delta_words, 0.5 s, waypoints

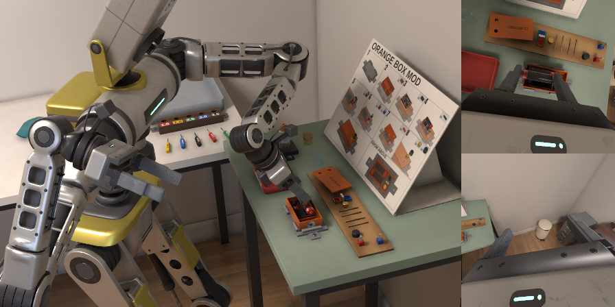R -163 659 952, 89 37 -28, -12 -39 -91, 110. L 80 999 1387, 56 82 14, 24 0 -97, 64. Base. Camera 1910, -5 54 84, 100 9 0

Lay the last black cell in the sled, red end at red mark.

R right 0 L left 9 down 16 near 13 tipaway 0 close 10 B500500500
